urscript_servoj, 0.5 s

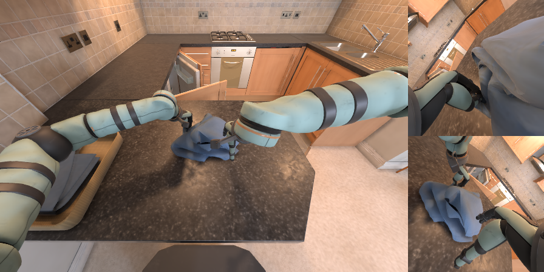R joints 109 58 -87 132 -143 93 -109, 426 -79 1029, 0 0 -100, 100 7 0, 81, tips 13 -10 103, 18 89 104, 3 90 105. L joints 78 46 -65 92 78 -72 62, 593 75 945, 0 0 -100, -91 42 -1, 0, tips 11 -39 101, 18 -47 104, 3 -48 103. Torso joints 239. Base. Head 0 39. Camera 148 0 1364, 69 0 -73, 0 -100 0
servoj([1.9064, 1.0191, -1.5197, 2.3106, -2.4982, 1.6266, -1.8947]) # right
rq_move(0) # right
set_thumb([0.013, -0.010, 0.103]) # right
set_index([0.018, 0.089, 0.104]) # right
set_middle([0.003, 0.090, 0.105]) # right
servoj([1.3693, 0.7982, -1.1398, 1.6022, 1.3595, -1.2517, 1.0789]) # left
rq_move(255) # left
set_thumb([0.011, -0.039, 0.101]) # left
set_index([0.018, -0.047, 0.104]) # left
set_middle([0.003, -0.048, 0.103]) # left
set_torso([0.239])
set_base([0.000, 0.000, 0.0000])
set_head([0.0015, 0.6800])

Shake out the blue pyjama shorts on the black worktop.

servoj([1.8741, 1.2166, -1.4869, 2.3623, -2.4328, 1.4724, -2.0556]) # right
servoj([1.4472, 0.8568, -1.0964, 1.5956, 1.4764, -1.3101, 1.0443]) # left
set_thumb([0.017, -0.065, 0.085]) # left
set_index([0.017, -0.025, 0.093]) # left
set_middle([0.004, -0.039, 0.099]) # left
set_base([0.000, 0.000, -0.0001])
